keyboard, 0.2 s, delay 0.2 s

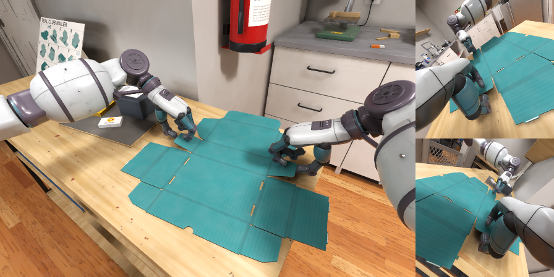R 203 421 403, -15 99 8, -89 -17 42, 11, tips 24 36 133, 26 80 135, 9 54 93. L -99 426 548, 14 99 -7, -89 16 42, 11, tips 24 -36 133, 26 -80 135, 8 -54 93. Base. Camera 441, -2 62 79, 100 3 0

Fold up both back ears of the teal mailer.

R> a4 r4 w1 L> d3 r3 s1
